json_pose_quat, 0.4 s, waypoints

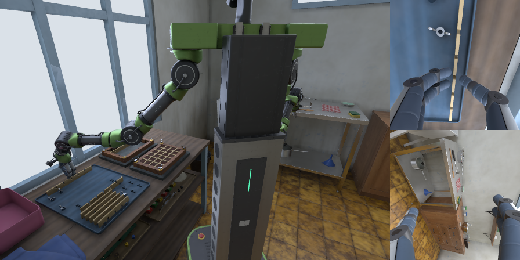R 432 -608 307, 65 -71 -28, 19 -21 96, 126, tips 0 -75 146, 12 74 147, -12 74 147. L 212 872 61, 0 0 -100, 58 81 0, 14, tips 0 16 145, 12 -15 147, -12 -15 147. Base. Camera -791 317 721, 91 -14 -40, -15 -99 -1
{"right": {"position": [0.432, -0.608, 0.307], "rotation": [0.561, 0.746, 0.287, 0.217], "gripper": 0.126, "thumb": [0.000, -0.075, 0.146], "index": [0.012, 0.074, 0.147], "middle": [-0.012, 0.074, 0.147]}, "left": {"position": [0.212, 0.872, 0.061], "rotation": [0.001, -0.306, -0.952, 0.001], "gripper": 0.014, "thumb": [0.000, 0.016, 0.145], "index": [0.012, -0.015, 0.147], "middle": [-0.012, -0.015, 0.147]}, "base": [0.000, 0.000, 0.000]}

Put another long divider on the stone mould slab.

{"left": {"position": [0.212, 0.872, 0.029], "index": [0.012, -0.014, 0.146]}}
